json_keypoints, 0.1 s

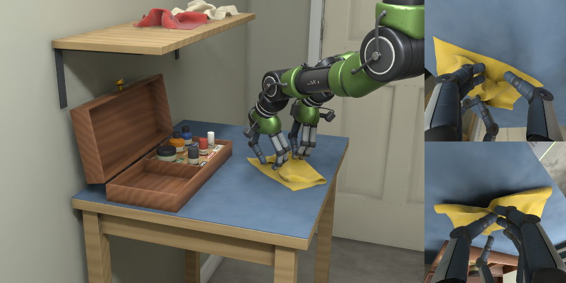R 300 -93 46, 14 19 -97, -64 77 6, 0, tips 0 -5 143, 12 7 145, -12 8 145. L 363 -37 38, -12 -12 -99, 89 -46 -5, 32, tips 0 24 144, 12 -25 145, -12 -25 145. Base. Camera 92 1270 559, 30 -90 -33, -95 -31 0
{"right": {"points": [283.0, -115.6, 162.8, 305.9, -100.9, 45.6, 293.2, -85.5, 46.7], "thumb": [0.0, -5.2, 142.5], "index": [11.5, 7.1, 145.4], "middle": [-11.5, 8.3, 145.3]}, "left": {"points": [377.0, -23.1, 155.9, 385.5, -48.9, 36.2, 339.8, -25.1, 38.9], "thumb": [0.0, 23.6, 143.7], "index": [11.5, -25.0, 145.4], "middle": [-11.5, -25.2, 145.5]}, "base": [0.0, 0.0, 0.000]}

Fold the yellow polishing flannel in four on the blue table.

{"right": {"points": [283.0, -115.7, 162.8, 305.9, -100.9, 45.5, 293.1, -85.6, 46.7], "thumb": [0.0, 1.2, 139.7], "index": [11.5, 0.1, 142.4], "middle": [-11.5, 1.3, 142.3]}, "left": {"points": [376.8, -23.4, 144.1, 389.4, -53.3, 24.5, 334.2, -24.7, 27.7], "thumb": [0.0, 30.5, 145.0], "index": [11.5, -29.6, 146.2], "middle": [-11.5, -29.6, 146.3]}}
